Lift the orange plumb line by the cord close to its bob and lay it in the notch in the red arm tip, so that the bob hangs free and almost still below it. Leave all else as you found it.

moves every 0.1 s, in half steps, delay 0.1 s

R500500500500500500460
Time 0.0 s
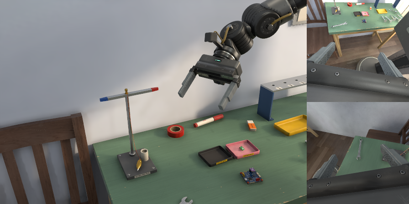C526 R525585418446555437423499564110e622515452 L545562276502558582600503496110e569551171

R496502501500504500460
R489508505500510500460
R476518511499520498460
R463528517501530498460
R454536520503536497460
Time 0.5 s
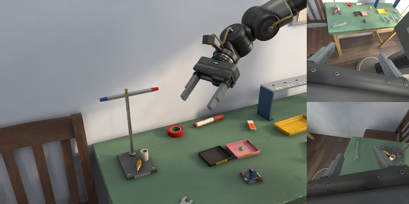C526 R522588419441556442430500571067e621516453 L545562276502558582600503496110e569551171

R452540520503540497464
R454544520503542495500
R456544519503542495500
R456546519501542496500
R456546521501542496500
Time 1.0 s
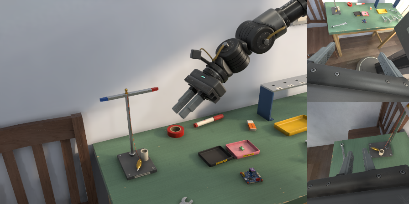C526 R509599425426559468460500592024e613524455 L545562276502558582600503496110e569551171

R456548521501542498500
R456548521501542498500
R458548519501544498500
R458546521500544500500
R460548520500542500500
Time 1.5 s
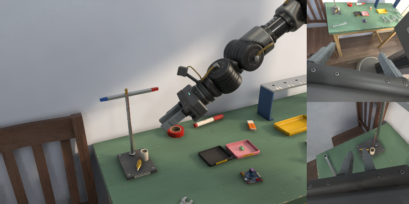C526 R498611429421561496495501600024e601534457 L545562276502558582600503496110e569551171

R461550522501542502500
R462548519502542501500
R462548521502542501500
R462548521501542502500
R463548523501542504500
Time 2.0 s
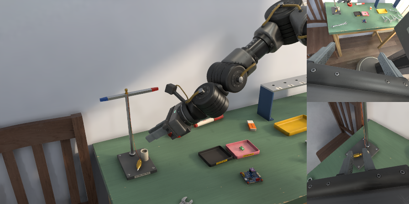C526 R489623435424560524530501595024e587548454 L545562276502558582600503496110e569551171

R466546525503540503500
R469542524502538501500
R476534519502530501500
R485522513500520500500
R494510508500510500500
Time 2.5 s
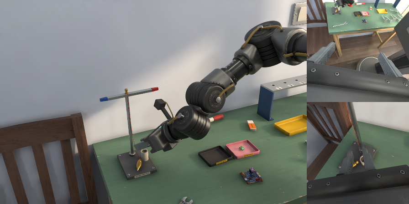C526 R482632439432558544554500584024e576559450 L544562276502558582600503496110e569551171

hold
R500500500
hold
hold
R493508504
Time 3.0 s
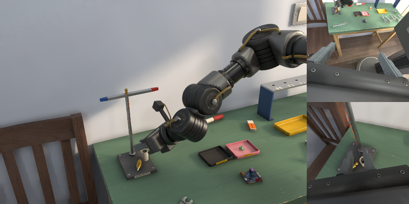C526 R481633440433558546557500582024e574561449 L545562276502558582600503496110e569551171

R488516510
R486524515
R484524515
R484520511
R490512507
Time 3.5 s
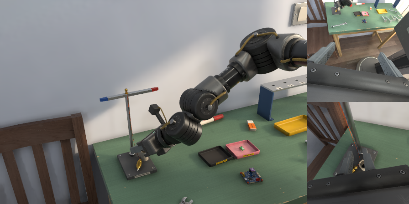C526 R478638443433558546557500582024e572563447 L545562276502558582600503496110e569551171

R497506503
hold
hold
hold
R500498500500500500476
hold
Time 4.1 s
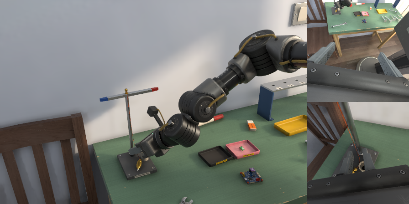C526 R477639443433558546557500582024e572564447 L545562276502558582600503496110e569551171

hold
R500500500
hold
hold
R501496498
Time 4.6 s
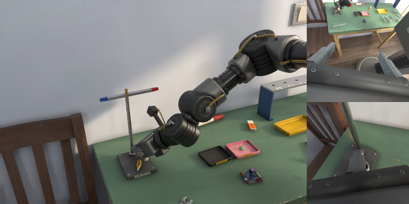C526 R477639443433558546557500582000e572564447 L545562276502558582600503496110e569551171

R505488494
R509474487
R510462476
R510450470500498500500
R511444466500496500500
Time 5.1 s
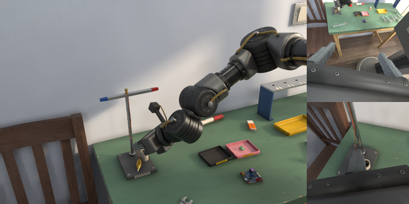C526 R479632439433558545556500583000e573561448 L545562276502558582600503496110e569551171

R513438467500494500500
R520432469500492500500
R532426482499492498500
R549424498499494498500
R565426515499494498500
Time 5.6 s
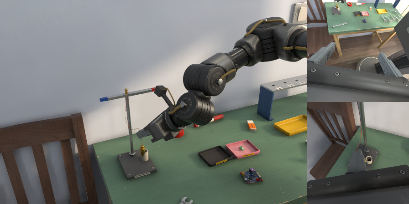C526 R486615434430559541551500586000e578553451 L544562276502558582600503496110e569551171

R579430529
R589436541499498498500
R594440550497502497500e602428520
R591442557496506495500e603436512
R588444560496510495500
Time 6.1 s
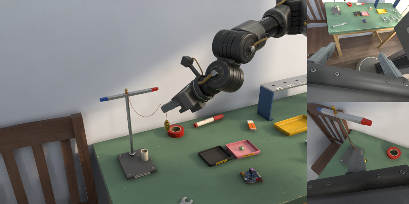C526 R506599444431561540551500586000e600537457 L545562276502558582600503495110e569551171

R579448563499510496500
R565450566499508496500
R546458566497506497500
R524468560
R508482548
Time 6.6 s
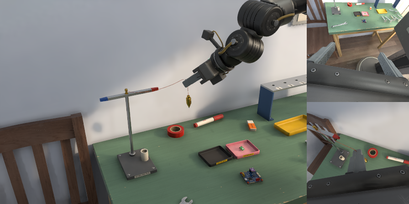C526 R520589458436563543556500583000e617527456 L545562276502558582600503496110e569551171

R499494532
R497500518
R500500508
hold
hold
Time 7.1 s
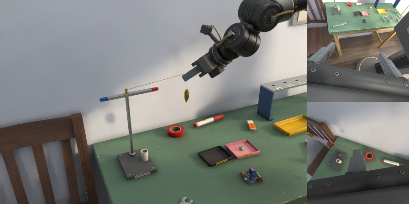C526 R520588464436563543556500583000e621526455 L544562276502558582600503496110e569551171

hold
hold
hold
hold
hold
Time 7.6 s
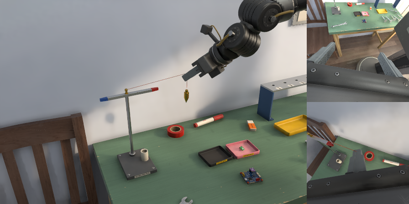C526 R520588464436563543556500583000e621526455 L545562276502558582600503496110e569551171

hold
hold
hold
hold
hold
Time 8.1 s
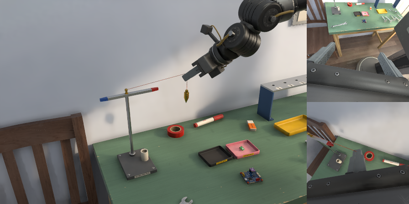C526 R520588464436563543556500583000e621526455 L545562276502558582600503496110e569551171

hold
hold
hold
hold
hold
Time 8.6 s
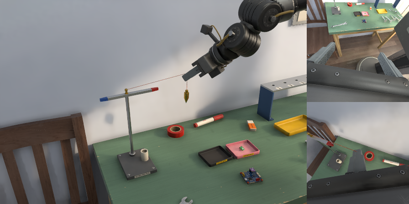C526 R520588464436563543556500583000e621526455 L545562276502558582600503496110e569551171

hold
hold
hold
hold
hold
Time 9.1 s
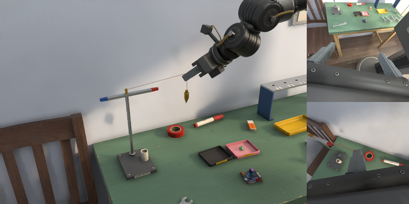C526 R520588464436563543556500583000e621526455 L544562276502558582600503496110e569551171

hold
hold
hold
hold
hold
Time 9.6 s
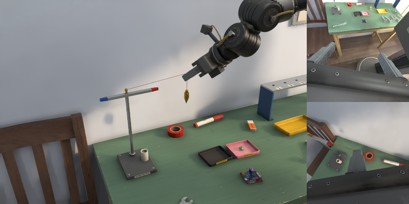C526 R520588464436563543556500583000e621526455 L544562276502558582600503496110e569551171

hold
hold
hold
hold
hold
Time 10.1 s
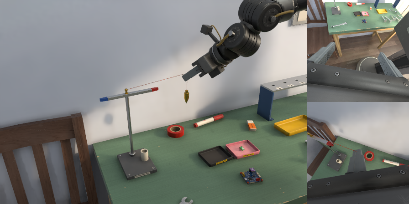C526 R520588464436563543556500583000e621526455 L544562276502558582600503496110e569551171

hold
hold
hold
hold
hold
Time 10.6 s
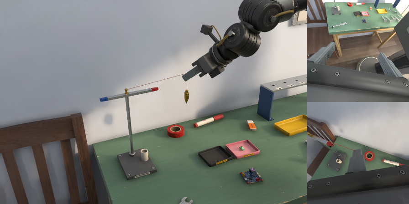C526 R520588464436563543556500583000e621526455 L545562276502558582600503496110e569551171

hold
hold
hold
hold
hold
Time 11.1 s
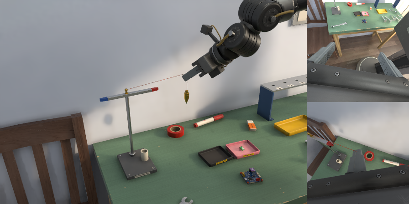C526 R520588464436563543556500583000e621526455 L544562276502558582600503496110e569551171

hold
hold
hold
hold
hold
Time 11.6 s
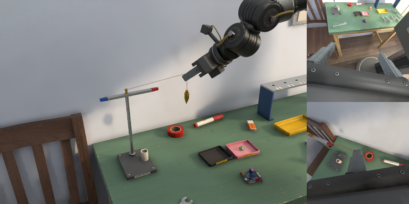C526 R520588464436563543556500583000e621526455 L544562276502558582600503496110e569551171

hold
hold
hold
hold
hold
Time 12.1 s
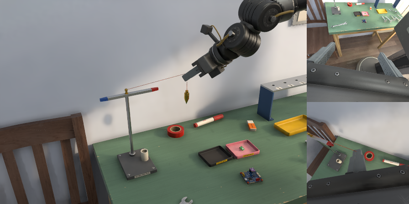C526 R520588464436563543556500583000e621526455 L544562276502558582600503496110e569551171

hold
hold
hold
hold
hold
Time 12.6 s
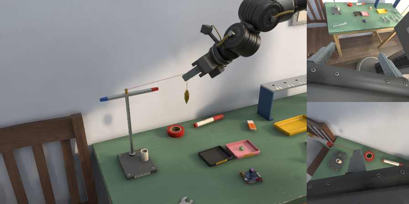C526 R520588464436563543556500583000e621526455 L544562276502558582600503496110e569551171

R502504499
R501514498
R503526497
R503536497
R501540498
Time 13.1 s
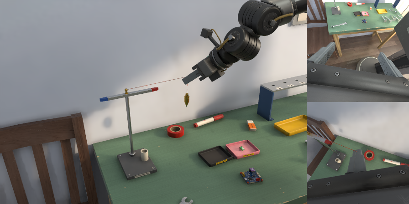C526 R520592464436563543556500583000e621527456 L545562276502558582600503496110e569551171

R498542499
R496542499
R495542497
R490544495
R483548492
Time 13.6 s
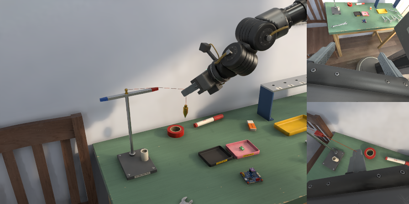C526 R518603463436563543556500583000e617530456 L545562276502558582600503496110e569551171

R470554490502500501500
R459556487503500503500
R446552485504500505500
R439542484506500507500
R439530482506500507500
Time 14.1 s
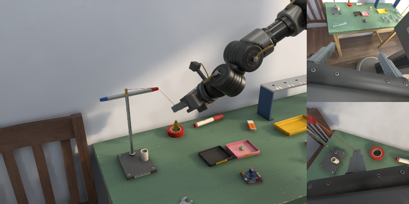C526 R507615460434560545556500583000e603538457 L545562276502558582600503496110e569551171

R446520485504500507500
R456510486
R465506487501500504500
R476502490
R484502494
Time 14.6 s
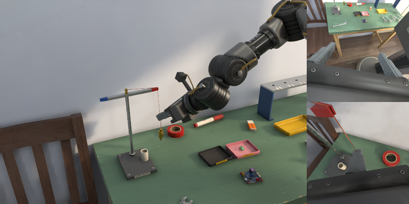C526 R497618456432556546556500583000e593544456 L545562276502558582600503496110e569551171

hold
hold
hold
hold
hold
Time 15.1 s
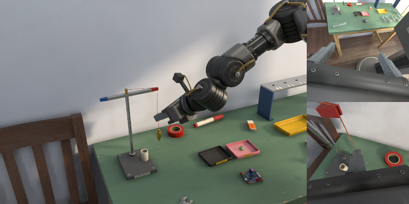C526 R496618456431556546556500583000e593544456 L545562276502558582600503496110e569551171

hold
hold
hold
hold
hold
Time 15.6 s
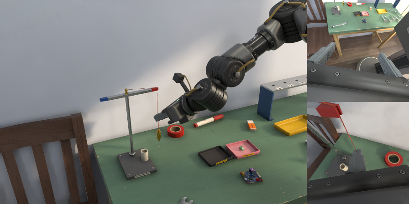C526 R496618456431556546556500583000e593544456 L545562276502558582600503496110e569551171

hold
hold
hold
hold
hold
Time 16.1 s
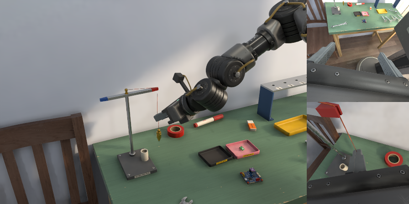C526 R496618456431556546556500583000e593544456 L545562276502558582600503496110e569551171

hold
hold
hold
hold
hold
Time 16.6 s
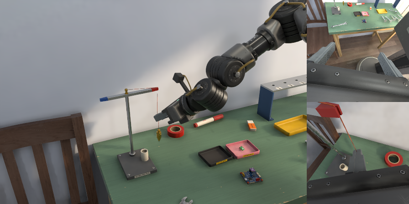C526 R496618456431556546556500583000e593544456 L545562276502558582600503496110e569551171

hold
hold
hold
hold
hold
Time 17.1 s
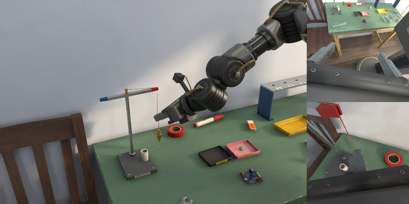C526 R496618456431556546556500583000e593544456 L545562276502558582600503496110e569551171

hold
hold
hold
hold
hold
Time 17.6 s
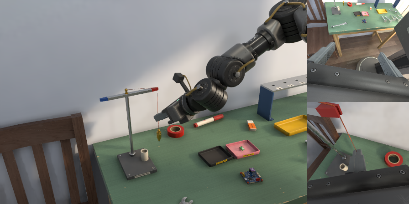C526 R496618456431556546556500583000e593544456 L545562276502558582600503496110e569551171

hold
hold
hold
hold
hold
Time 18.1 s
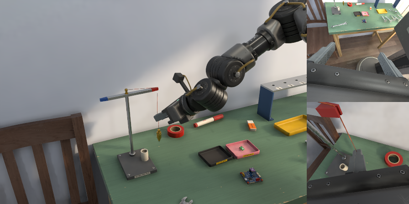C526 R496618456431556546556500583000e593544456 L545562276502558582600503496110e569551171

hold
hold
hold
hold
hold
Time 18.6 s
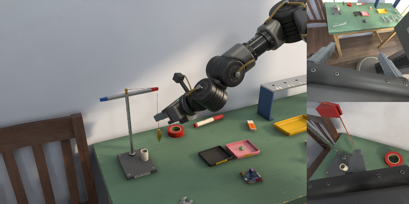C526 R496618456431556546556500583000e593544456 L545562276502558582600503496110e569551171

hold
hold
hold
hold
hold
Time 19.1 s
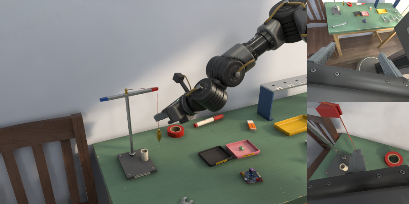C526 R496618456431556546556500583000e593544456 L545562276502558582600503496110e569551171

hold
hold
hold
hold
hold
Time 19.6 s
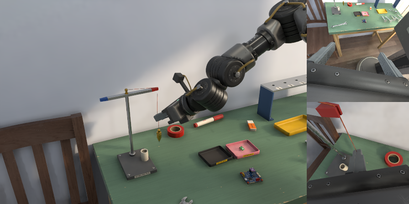C526 R496618456431556546556500583000e593544456 L545562276502558582600503496110e569551171

hold
hold
R500500500500500500540
R500500500500500500540
R500500500500500500540
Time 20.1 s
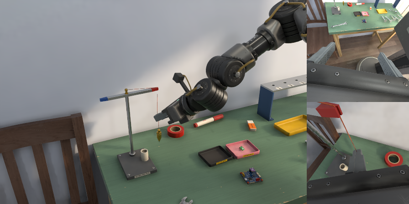C526 R496618456431556546556500583002e593544456 L545562276502558582600503496110e569551171

R500502500500500500540
R500500500500500500539
hold
hold
hold
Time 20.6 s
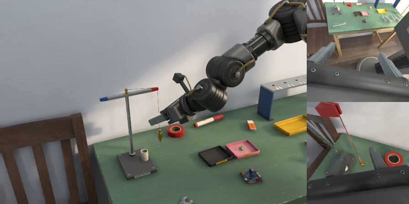C526 R496618456431556546556500583055e593544456 L545562276502558582600503496110e569551171

hold
R508496493
R521490486
R538472474
R552456464
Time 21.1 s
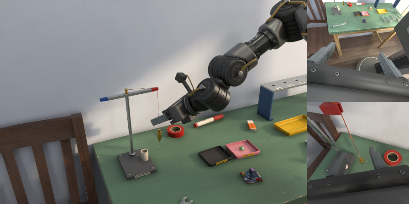C526 R499617454431556546556500583055e594544456 L544562276502558582600503496110e569551171

R555436461e543480506
R548428465
R533436476
R519458488
R507478496
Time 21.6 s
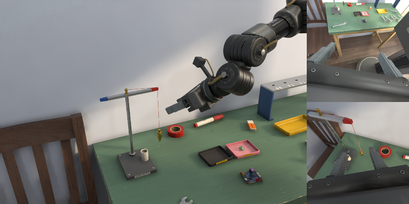C526 R510602446431556546556500583055e603539457 L545562276502558582600503496110e569551171

hold
hold
hold
hold
hold
